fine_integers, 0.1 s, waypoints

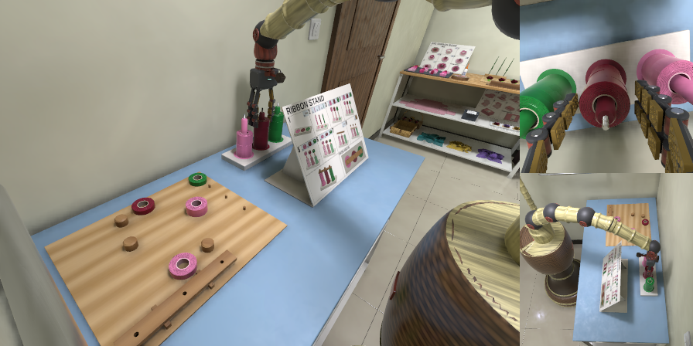R 763 -325 917, -1 0 -100, 25 97 0, 70. Base. Camera 288 416 1262, 44 -70 -55, -83 -56 5
76271,-32515,91724,-3891,-31108,-27,6969,0,0,0

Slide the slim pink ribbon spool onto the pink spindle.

76235,-31637,98292,-3913,-31109,113,6968,11,57,-1
